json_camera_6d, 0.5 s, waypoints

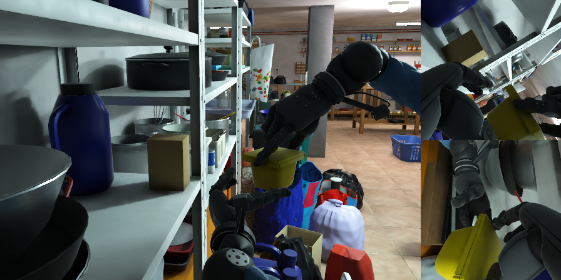R 122 22 686, -39 71 59, -77 11 -63, 59, tips 16 -4 124, 28 97 125, 6 44 63, -13 42 57. L 80 82 655, 69 -33 65, 72 15 -68, 96, tips 17 13 122, 29 -106 123, 6 -107 125, -13 -40 67. Camera 321, -1 -98 -22
{"right": {"position": [0.122, 0.022, 0.686], "rotation": [0.513, 0.696, -0.503, -0.767, 0.108, -0.632], "gripper": 0.059, "thumb": [0.016, -0.004, 0.124], "index": [0.028, 0.097, 0.125], "middle": [0.006, 0.044, 0.063], "ring": [-0.013, 0.042, 0.057]}, "left": {"position": [0.080, 0.082, 0.655], "rotation": [-0.126, -0.933, -0.337, 0.717, 0.149, -0.681], "gripper": 0.096, "thumb": [0.017, 0.013, 0.122], "index": [0.029, -0.106, 0.123], "middle": [0.006, -0.107, 0.125], "ring": [-0.013, -0.040, 0.067]}}

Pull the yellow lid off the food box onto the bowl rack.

{"right": {"position": [0.122, 0.021, 0.685], "rotation": [0.502, 0.698, -0.512, -0.777, 0.104, -0.620], "gripper": 0.044, "thumb": [0.022, 0.033, 0.124], "index": [0.024, 0.057, 0.123], "middle": [0.006, 0.044, 0.063], "ring": [-0.013, 0.043, 0.056]}, "left": {"position": [0.114, 0.066, 0.688], "rotation": [-0.127, -0.933, -0.338, 0.717, 0.149, -0.681], "gripper": 0.093, "thumb": [0.017, 0.008, 0.123], "index": [0.029, -0.101, 0.125], "middle": [0.006, -0.102, 0.125], "ring": [-0.013, -0.040, 0.067]}}
